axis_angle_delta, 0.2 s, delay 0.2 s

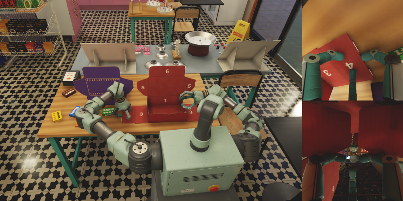R 545 -74 107, 3 96 -27, -87 16 47, 34, tips 0 -25 133, 22 13 133, -22 13 133. L 546 286 3, -1 -14 -99, 5 99 -14, 46, tips 0 31 132, 27 -15 133, -27 -15 133. Base. Camera -390 232 985, 73 -9 -67, -11 -99 1

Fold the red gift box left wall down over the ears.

right position: 0.1 0.0 -0.9; rotation: 0.35 0.94 -0.05 1.0; gripper: 3.9; thumb: 0.0 -0.6 0.2; index: 0.3 -0.1 0.1; middle: 0.0 0.0 0.0
left position: 0.0 -0.7 0.3; rotation: -1.00 0.07 0.02 3.9; gripper: 4.6; thumb: 0.0 0.0 0.0; index: 0.0 -0.1 0.0; middle: 0.0 0.0 0.1
base: 0.0 0.0 0.0
